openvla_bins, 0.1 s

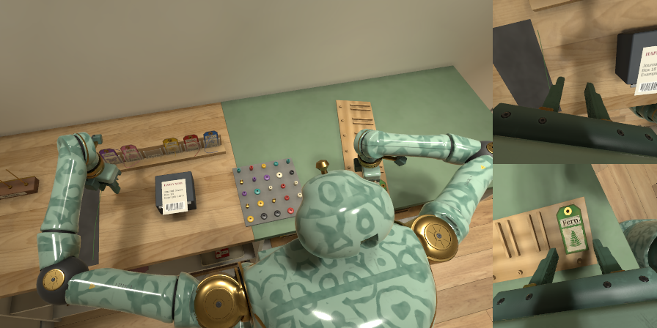R 409 47 1020, 29 50 82, -5 86 -51, 59. L -405 71 897, -2 50 87, 98 18 -8, 35. Base. Camera 964, 2 -51 -86

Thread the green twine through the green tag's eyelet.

128 128 128 128 128 128 136 113 140 126 128 121 116 90 128 128 128
